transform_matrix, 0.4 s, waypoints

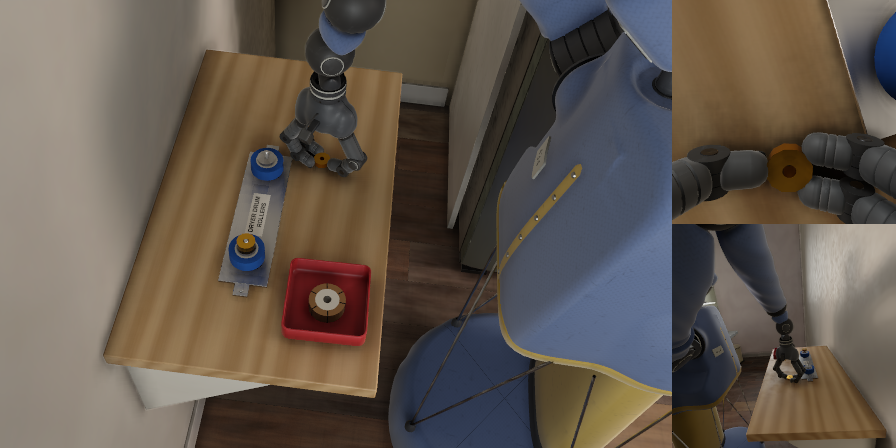R 510 -106 3, -1 0 -100, 92 -39 -1, 19, tips 0 -21 157, 15 21 159, -15 20 159. Base. Camera 436 722 968, 3 -59 -81, -99 -13 6
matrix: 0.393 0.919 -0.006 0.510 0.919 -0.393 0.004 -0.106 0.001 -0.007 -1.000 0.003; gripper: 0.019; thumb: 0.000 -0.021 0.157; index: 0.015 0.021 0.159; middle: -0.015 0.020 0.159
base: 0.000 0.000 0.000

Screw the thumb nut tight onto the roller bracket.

matrix: 0.393 0.919 -0.005 0.510 0.919 -0.393 0.003 -0.106 0.001 -0.006 -1.000 0.005; gripper: 0.003; thumb: 0.000 -0.016 0.156; index: 0.015 0.015 0.158; middle: -0.015 0.015 0.158
